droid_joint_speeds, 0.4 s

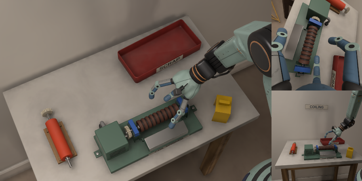R joints 48 24 127 76 50 -58, 379 -190 950, 56 39 -73, 57 -82 0, 96, tips 0 -85 145, 35 21 146, -36 21 147. Torso joints 279. Base. Camera 284 392 2109, 14 -45 -88, -96 -29 -1

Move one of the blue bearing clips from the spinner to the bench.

[-0.47, 0.24, -0.40, 0.05, -0.05, 0.18, 0.32, 0.000, 0.000, 0.000, 0.000, 0.000, 0.000, 0.000, 0.000, 0.000, 0.000, 0.000, 0.000, 0.000]
